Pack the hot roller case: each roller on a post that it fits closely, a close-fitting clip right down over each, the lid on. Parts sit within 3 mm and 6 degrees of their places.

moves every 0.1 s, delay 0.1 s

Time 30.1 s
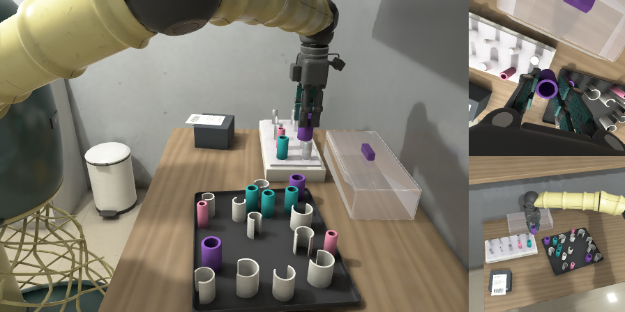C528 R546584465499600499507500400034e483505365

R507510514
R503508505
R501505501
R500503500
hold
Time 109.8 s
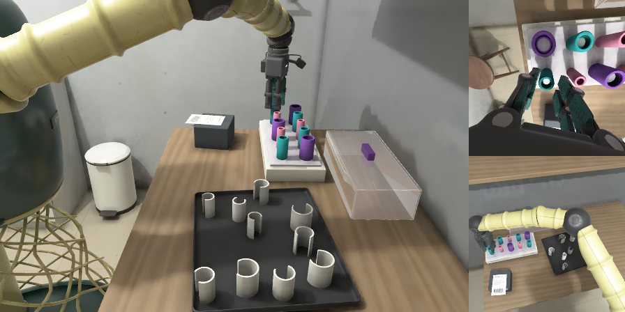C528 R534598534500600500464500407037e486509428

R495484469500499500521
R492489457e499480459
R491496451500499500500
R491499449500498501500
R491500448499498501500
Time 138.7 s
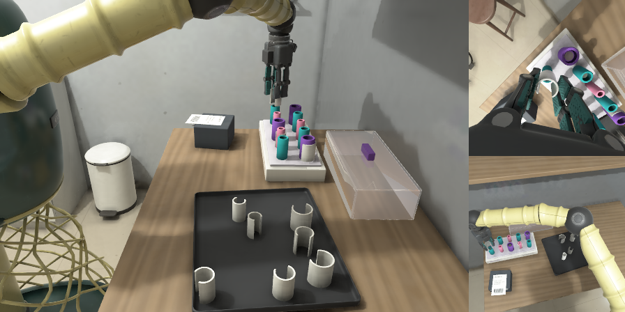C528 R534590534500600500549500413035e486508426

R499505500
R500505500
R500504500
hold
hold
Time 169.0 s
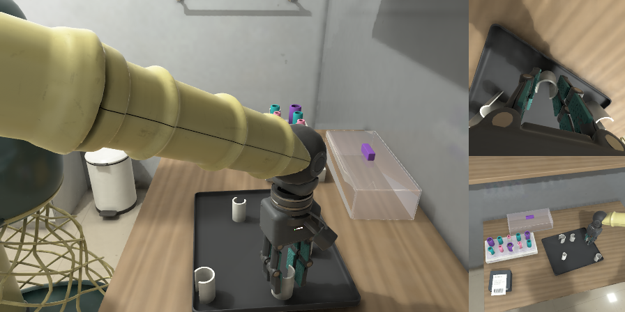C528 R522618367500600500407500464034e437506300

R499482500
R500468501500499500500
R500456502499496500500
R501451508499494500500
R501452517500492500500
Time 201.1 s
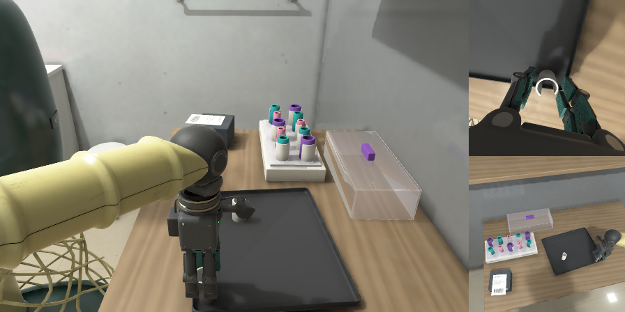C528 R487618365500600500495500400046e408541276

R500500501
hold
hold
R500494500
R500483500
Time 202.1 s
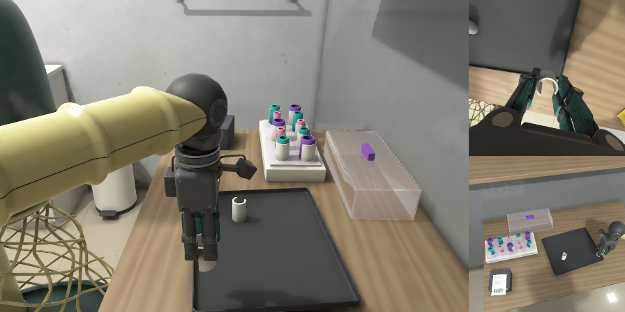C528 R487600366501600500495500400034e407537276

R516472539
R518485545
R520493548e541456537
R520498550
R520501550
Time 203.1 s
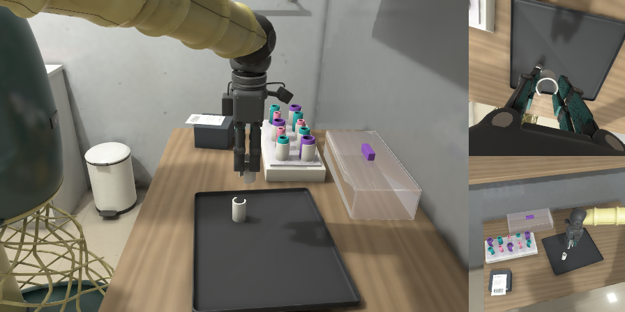C528 R508586416500600499497499400034e447494316

R520500550
R520500549
R520500549
R520501549501499500500
R521501549
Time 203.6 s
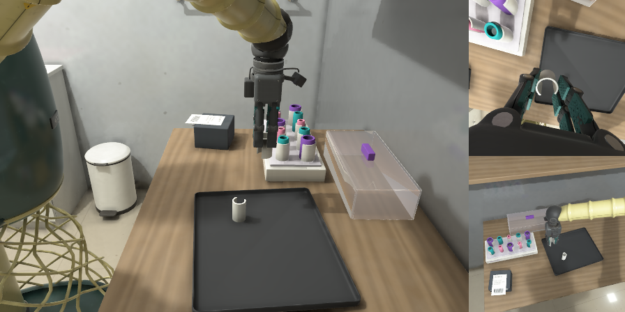C528 R518587440500600499497499400034e463489341

R521500549
R521500550e520501548
R521500550e518502549
R521501549
R520501548
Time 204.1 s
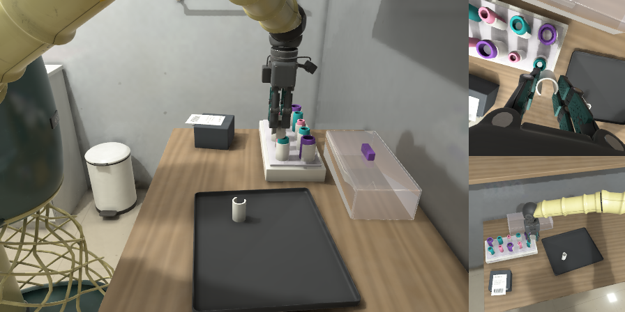C528 R530587470499600500498500400034e476490367

R521500549500499499500
R521500549
R521501549e510511548
R521501548501500499500e509512549
R520500549
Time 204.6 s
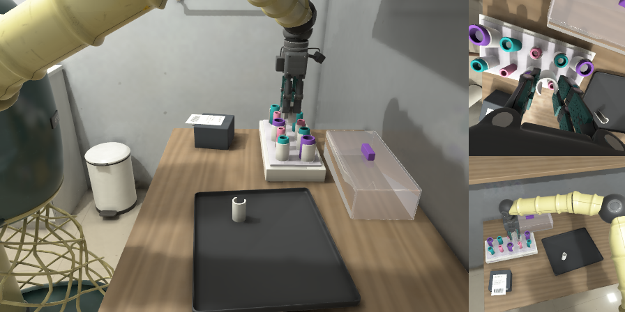C528 R541587496499600499499499400034e483495394

R519501546
R517503540
R514503529
R509504518
R504504508
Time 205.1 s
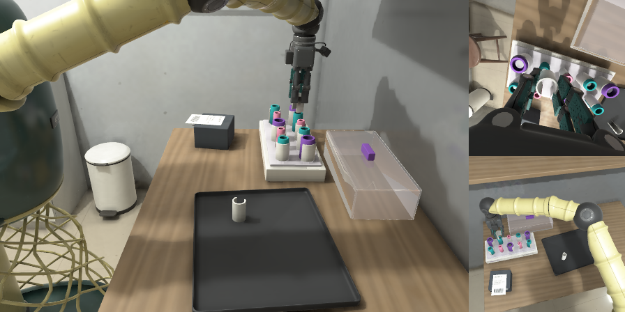C528 R549588517499600500499500400034e486504417

R502502503
hold
R500500500
hold
hold
R500500500
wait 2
R500500499
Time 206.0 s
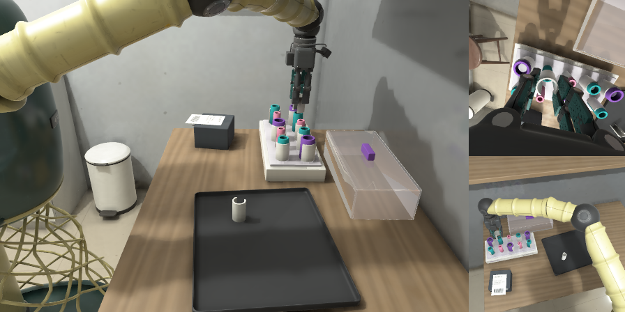C528 R550589518500600500499500400034e487506420

R500501499
R501503499
R500505500
R500505500
R500505500
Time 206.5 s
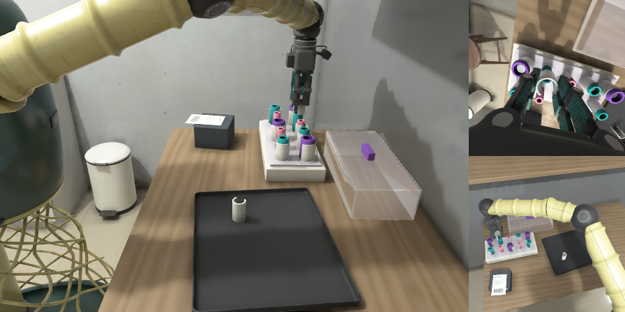C528 R550590518500600500499500400034e487507419

R500506500
hold
hold
R499500500
hold
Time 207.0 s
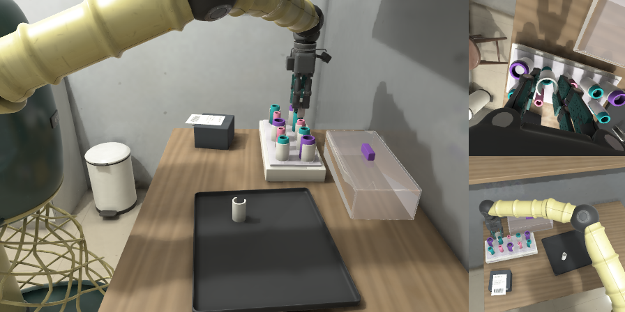C528 R551592518500600500499500400034e487508419

hold
R500506500
R500516500e501505503
R500523501
R500525501
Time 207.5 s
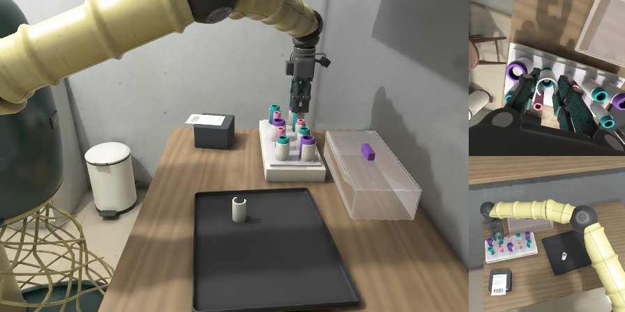C528 R550597518500600500499500400034e488509420

R499522500
R499517499
R500510500
R500503500500500500515
R500502500500500500509
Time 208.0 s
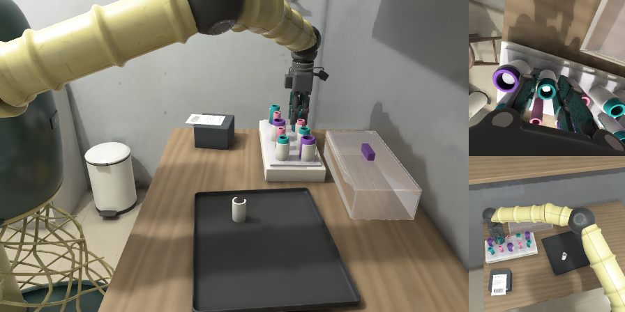C528 R550606518500600500499500400034e489514420

hold
hold
hold
R500494501
R500488500
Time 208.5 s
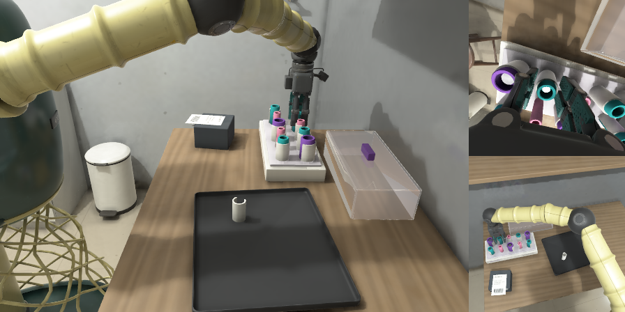C528 R550606518500600500499500400043e489514420

R500481500
R499477500
R495477492500501500500
R490480480500504500500e494477479
R486485469500510500500
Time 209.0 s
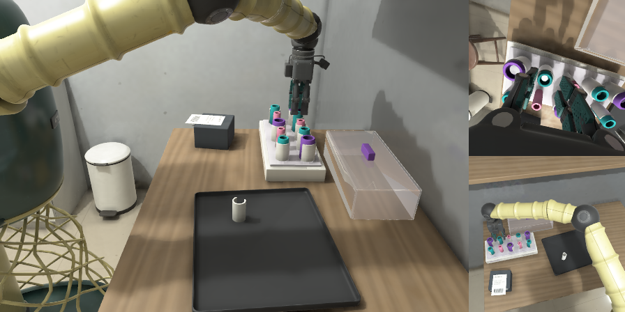C528 R549596516500600500498500400043e488509418

R483492464500515500500
R482498463500518501500
R482500462499519501500
R481499462499519501500e489478468
R481499462500519501500e488478469
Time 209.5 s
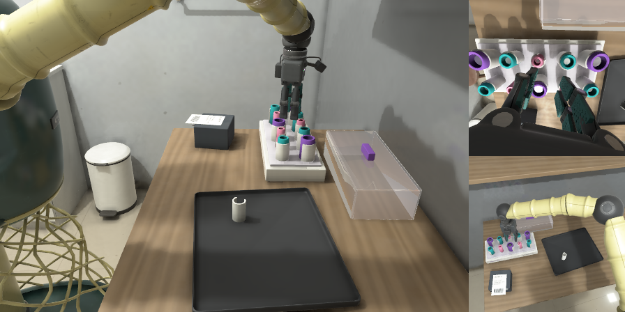C528 R540593496501600500468500405043e484496400

R481500462500519501500
R482500462499519501500
R482499462499519501500
R482499463500519500500
R481500462500519500500e482482473
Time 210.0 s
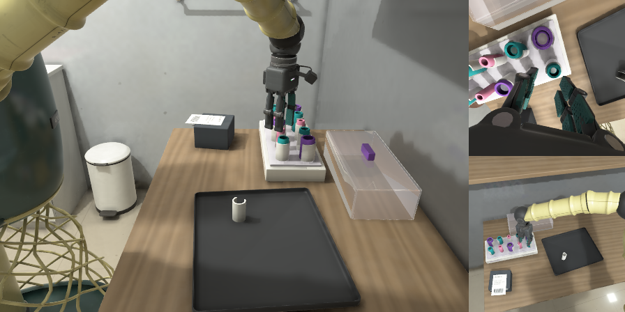C528 R530593475500600500436500423043e476485383

R482500462499518501500e481482475
R482499463499518501500e481484475
R482499463499519501500e481484474
R482499462500519500500e480485474
R482499462500519500500e479486475
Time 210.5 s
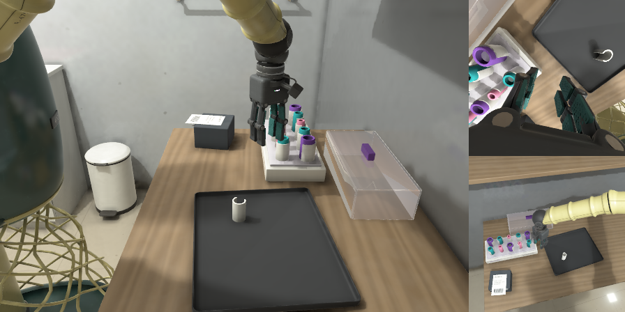C528 R520593455500600500414500450043e466476368

R481500462499519501500e478487476
R481499463499518501500e478488477
R482500463499518501500e478488477
R482502462499519500500e477489478
R483509465499519500500e481491483
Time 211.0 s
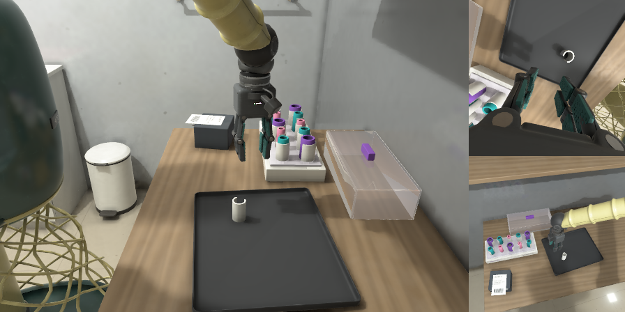C528 R510593434500600500401500483043e454469354

R484517468500519500500e486494488
R488525476500518501500e496497498
R492531484499517501500
R496528492499512500500
R498519497
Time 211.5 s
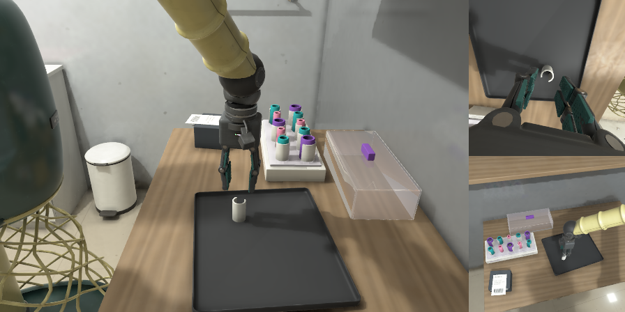C528 R503605420500600500401500517043e449466349

R499509499500502500500
R500504500
hold
hold
hold
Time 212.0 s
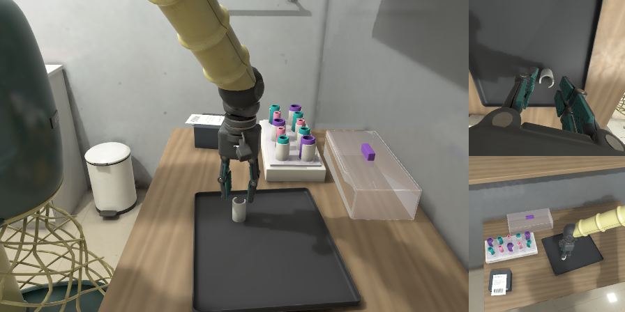C528 R503609420500600500402500520043e451468351

R500510502
R500520503
R500521502
R500515501
R499507500
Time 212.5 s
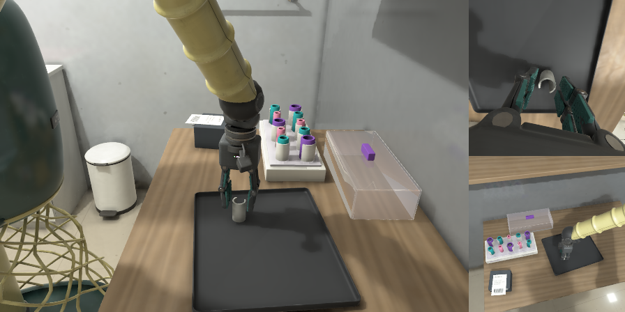C528 R503617421500600500402500520043e455470354

hold
hold
R500500500500500500473
hold
hold
hold
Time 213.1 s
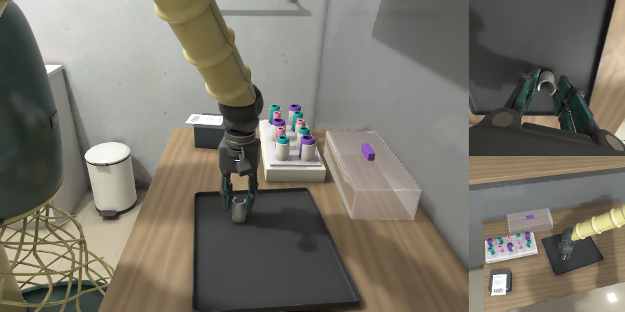C528 R503618421500600500402500520027e457471355

R500498501
R500488501e492494498
R500475500500499500500e485490493
R500462501500494500500e480489484
R500454503500490500500
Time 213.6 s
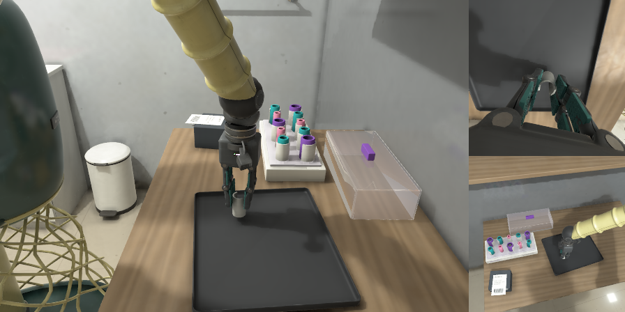C528 R503612421500600500402500519027e453469354

R503453510500486500500
R506456519500482500500
R510467531499481501500e504499508
R513479541499481501500e515501522
R515489547500481500500e522505528
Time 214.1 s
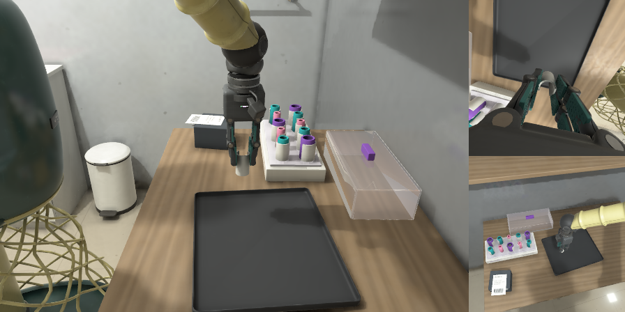C528 R505589428500600500400500492027e447466348

R515496548501481500500e525508530
R515500548501482500500
R515501549501482499500
R515501549501481499500
R514500548501481500500
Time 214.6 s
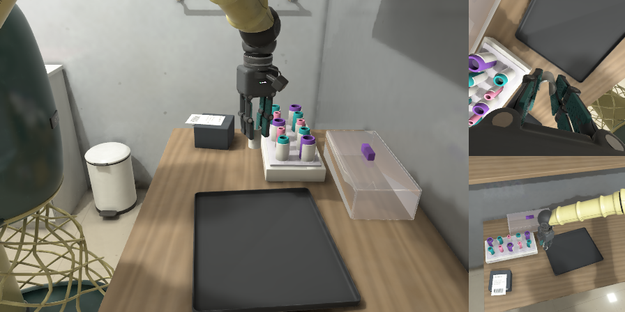C528 R514587454500600499409499458027e460470365

R515500548501482500500e521514535
R515501549501481499500
R514501549500481499500
R515500548500481499500
R515500548501482500500e517518536
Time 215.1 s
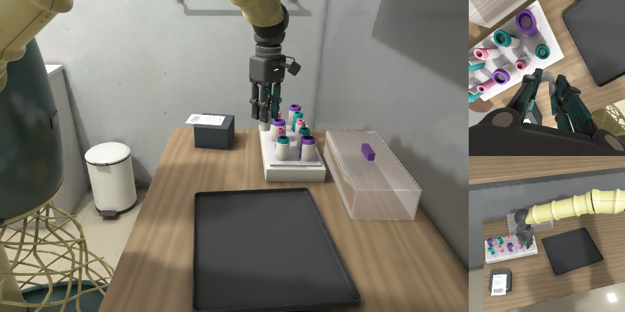C528 R522587480500600499430499429027e472478384

R515501548501482500500e515518537
R514501548501481499500e513519538
R514501547501482499500
R513501543500483499500
R512503536500486499500
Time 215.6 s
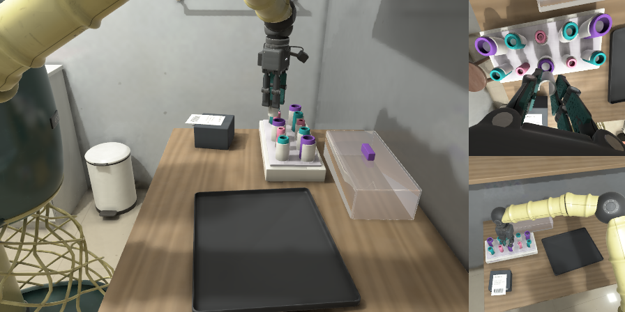C528 R529587503499600500456499410027e480489405

R508504525501492499500
R504504515501497500500
R502502507
R501502502
hold
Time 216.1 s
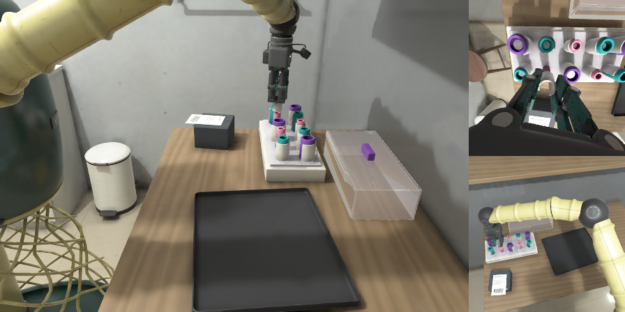C528 R534588518500600500472500404027e483496415

hold
hold
hold
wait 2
R499501501
R499503501
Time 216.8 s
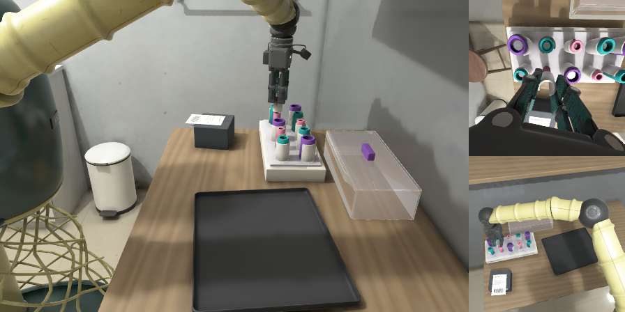C528 R534589518500600500471500404027e483497415

R500505501
R500506500
R500506500
R499505500
R499503500
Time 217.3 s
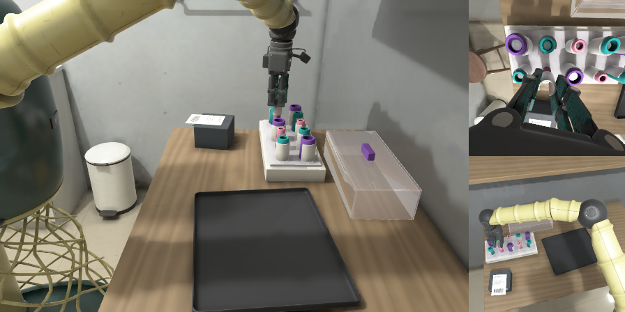C528 R534592519500600500471500404027e483498416

R500501500
hold
hold
R500509500e500501503
R500519500
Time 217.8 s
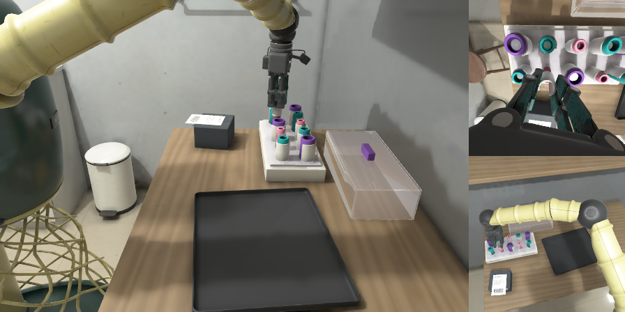C528 R534593518500600500471500404027e484498416

R500525501
R500525500
R500521500
R500515500
R500508500
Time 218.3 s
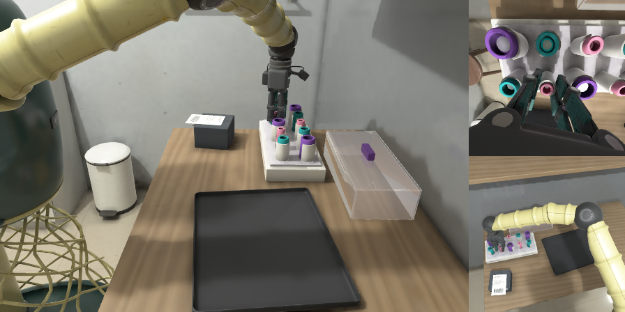C528 R534605519500600500471500404027e486503417

R499503500500499499515
R499500500500499500509
R500500500500500500500
hold
R500499500
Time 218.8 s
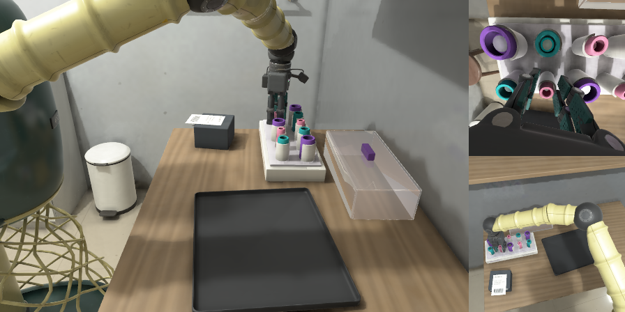C528 R534606518500600500472500404036e486504417

R499493501
R500486501
R500479500e495489499
R501476498e494486498
R508477491500501500500
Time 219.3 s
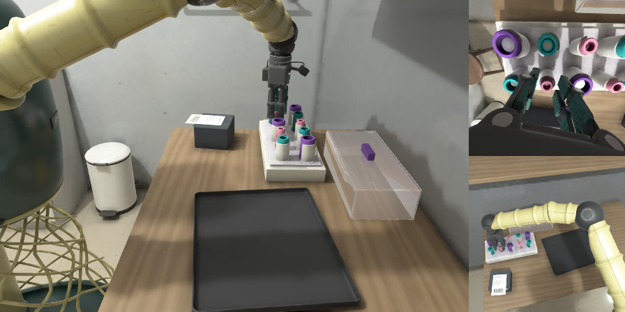C528 R534601519500600500472500404036e485502417

R516481483500503500504
R522489476500509500500
R524495474500516500500
R524499475500519500500
R524500475500519500500
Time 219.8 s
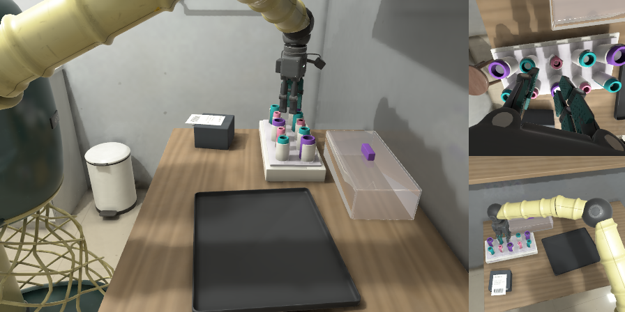C528 R543593509500600500459500409040e484498410

R524500474499518500500
R524500474499518500500e500499492
R524500474500519500500e500499492
R524500474500519500500e500500492
R524500474500518500500
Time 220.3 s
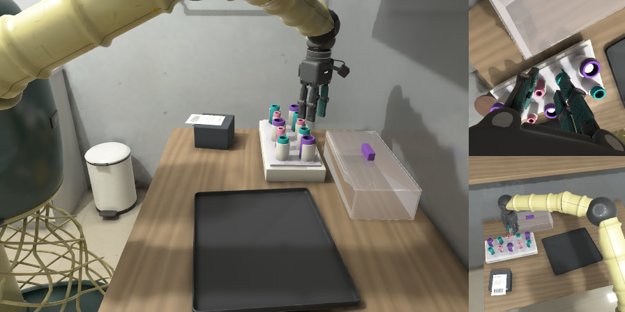C528 R556593495500600500430500429040e485499405

R524500474500518500500
R524500474499519500500
R524499474499519500500
R524499474500519499500
R524500474500518499500
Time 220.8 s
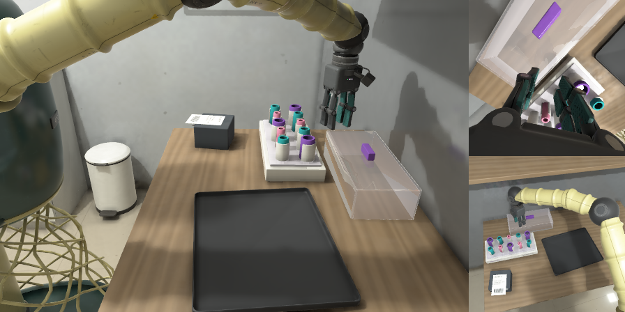C528 R569593480499600500409499458040e486501401

R524500474500518500500
R524500475500519500500e502505499
R524502475499519500500
R522502476499516499500
R516504482500511499500
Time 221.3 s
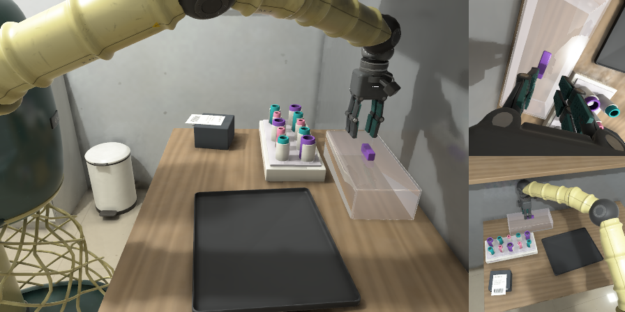C528 R583593465499600500400499495040e488505399

R510504489
R504503496
R501502499499500500500
hold
hold
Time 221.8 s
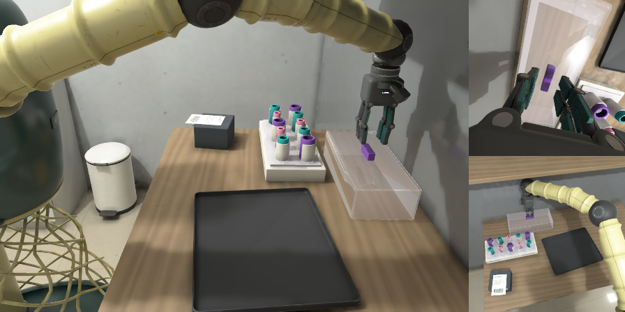C528 R587595461500600500400500502040e489508398

hold
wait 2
R499507501
R498514501
R498519500
R499518500
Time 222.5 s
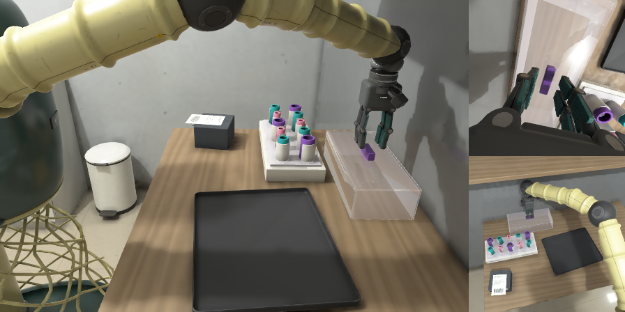C528 R587599461500600500400500502040e489509398

R499514500
R500509500
R500504500
hold
hold
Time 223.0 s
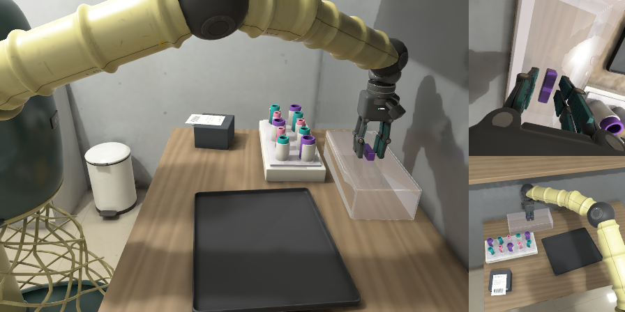C528 R587605461500600500400500502040e491512398

R499500500500500500467
hold
R500500500
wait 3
R500497500
R500488500
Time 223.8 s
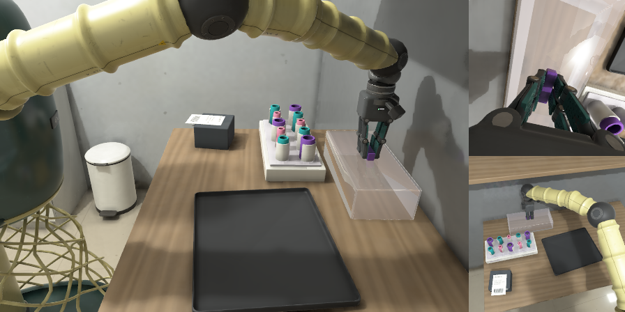C528 R587605461500600500400500502018e491512398

R500476501e495487501
R499464501e493482501
R499457501e492481500
R500455500e491482500
R499457501e492483501
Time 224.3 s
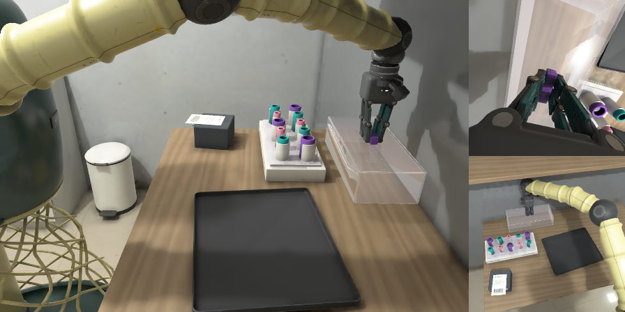C528 R586591461500600500400500502018e488505398

R494460507e491482502
R486464513e490479503
R477476521e489479503
R471487527e489481504
R469495530e490483506
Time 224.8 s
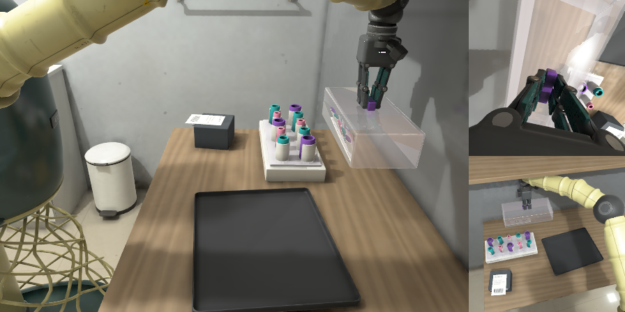C528 R581572466500600500400500502018e483495399

R469497530e491484507
R468499530e490485507
R468499529e491486508
R468499529e491487509
R468498530e491488511
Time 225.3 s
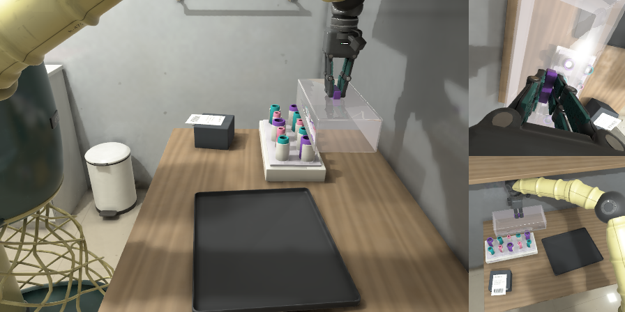C528 R566571481500600500400500502018e478486403

R468499530e491489512
R469499529500499500500e491489512
R471500527e492491512
R474502524e494493512
R482503517e496496508
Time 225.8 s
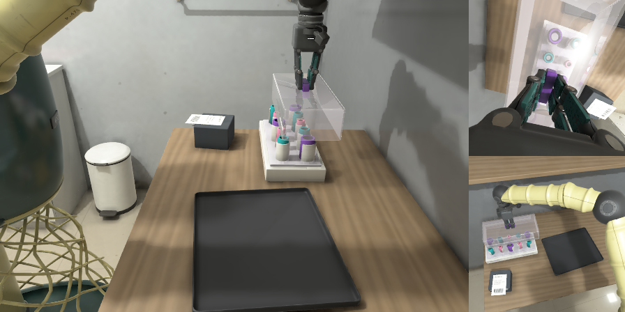C528 R547571498501600499400501501018e473480410

R490503509e499498505
R496503503e500500502
Re500501500
R499500500
hold
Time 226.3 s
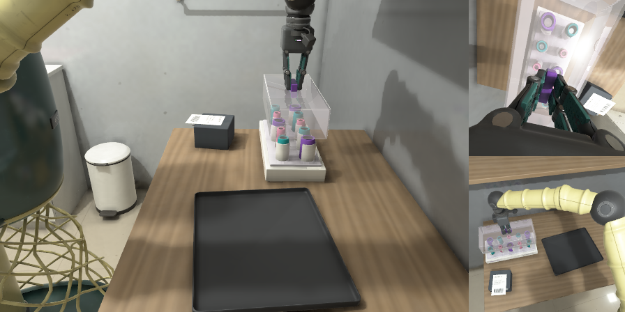C528 R542573503500600500400500501018e472479412

R500499500
hold
hold
hold
R499507500
R499516500
